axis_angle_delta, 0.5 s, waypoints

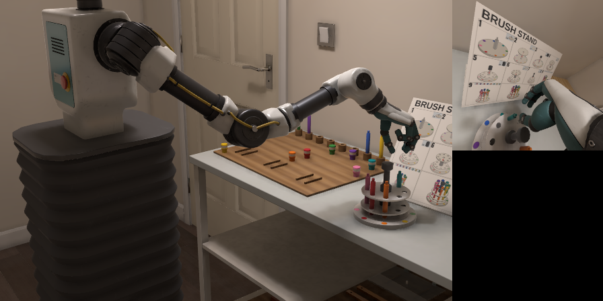R 641 -445 186, 8 -5 -99, 81 -58 10, 19, tips 15 30 124, 23 64 126, 6 64 125, -10 40 66, -21 39 60. Base. Camera -580 -1382 691, 54 78 -32, 81 -58 -3

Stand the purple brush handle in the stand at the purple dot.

position: -0.4 -0.2 0.1; rotation: -0.13 -0.29 -0.95 0.1; gripper: 1.9; thumb: 0.0 0.0 0.0; index: 0.0 0.0 0.0; middle: 0.0 0.0 0.0; ring: 0.0 0.0 0.0; little: 0.1 0.1 -0.1
base: 1.8 2.1 3.2
